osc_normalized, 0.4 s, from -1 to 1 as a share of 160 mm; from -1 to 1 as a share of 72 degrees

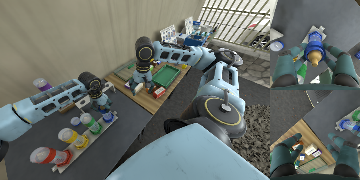R 341 -280 264, 0 0 -100, 44 90 0, 68, tips 18 -42 131, 19 42 131, -19 42 131, -19 -42 131. L 443 -76 151, 0 1 -100, -70 -71 0, 38, tips 19 27 131, 19 -28 131, -19 -28 131, -19 27 131. Base. Camera 113 -51 633, 51 -41 -76, -63 -78 0

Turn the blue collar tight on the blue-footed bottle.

[0.000, 0.000, 0.000, 0.000, 0.000, 0.000, -0.21, 0.000, 0.000, 0.000, 0.000, 0.000, 0.000, 0.000, 0.000, 0.000, 0.000, 0.000, 0.000, 0.001, -0.003, -0.010, -0.001, 0.005, -0.627, 0.63, 0.002, -0.084, -0.029, 0.000, 0.133, -0.045, 0.000, 0.133, -0.045, 0.000, -0.132, -0.047, 0.000, 0.000, 0.000]
